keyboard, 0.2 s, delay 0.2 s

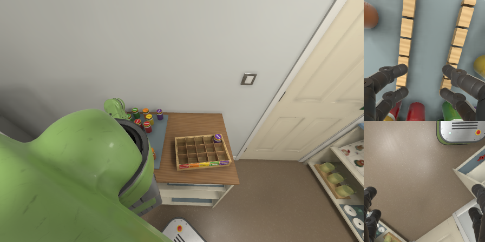R 508 603 -70, 0 100 0, -74 0 67, 126, tips 18 -74 147, 18 74 147, -18 74 147, -18 -74 147. L -334 684 500, 1 100 0, -100 1 -9, 47, tips 19 32 147, 18 -31 147, -18 -31 146, -18 31 146. Base. Head 42 47. Camera 1668, 0 73 68, 100 0 0

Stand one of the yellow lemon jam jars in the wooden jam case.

L> a47 f1 s2
